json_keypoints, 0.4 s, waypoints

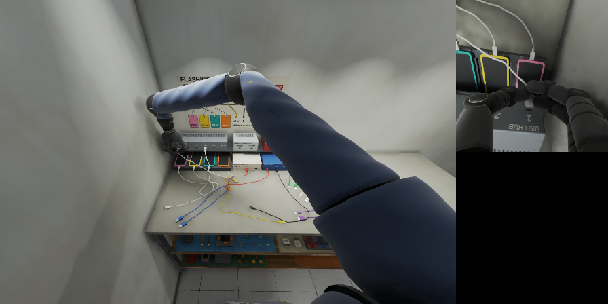R 925 194 131, 17 -1 -99, 9 100 1, 0, tips 0 -13 159, 15 1 159, -15 12 161. Base. Camera 143 -14 760, 75 -12 -65, -15 -99 0
{"arm": {"points": [904.7, 194.6, 249.7, 924.3, 183.8, 131.3, 926.1, 203.7, 131.5], "thumb": [0.0, -13.2, 159.1], "index": [15.2, 0.7, 159.1], "middle": [-15.2, 12.3, 161.1]}, "base": [0.0, 0.0, 0.000]}

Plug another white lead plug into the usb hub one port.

{"arm": {"points": [910.7, 193.8, 245.8, 930.4, 183.0, 127.5, 932.2, 202.9, 127.6], "thumb": [0.0, -3.8, 153.3], "index": [15.2, -4.6, 155.6], "middle": [-15.2, 2.7, 156.2]}}
